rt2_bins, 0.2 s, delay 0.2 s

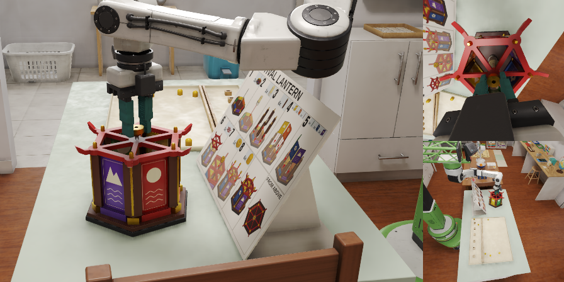R 760 139 178, 0 0 -100, 86 51 0, 29. Base. Camera 768 1096 557, -15 -91 -39, -99 15 2

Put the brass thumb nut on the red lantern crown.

0 128 128 128 128 128 128 255 128 128 128
